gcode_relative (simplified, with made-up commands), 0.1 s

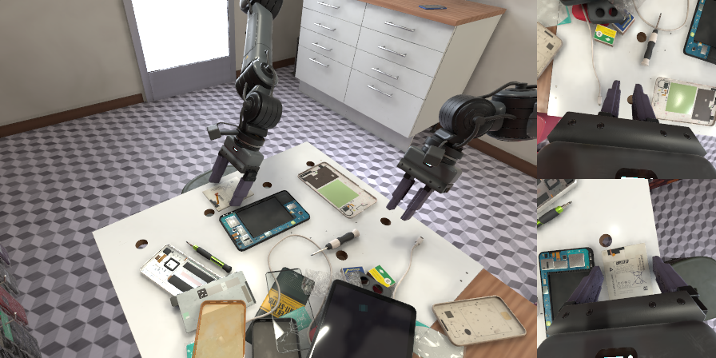R 472 -115 18, 49 0 -87, 0 -100 0, 87. L 238 193 79, 44 0 -90, 1 -100 0, 24. Camera 723 353 520, -47 -58 -66, -80 60 5

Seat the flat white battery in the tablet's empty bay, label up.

T1 G91 G1 X0.0 Y0.0 Z0.0 A0.0 B0.0 C0.0 S83.0
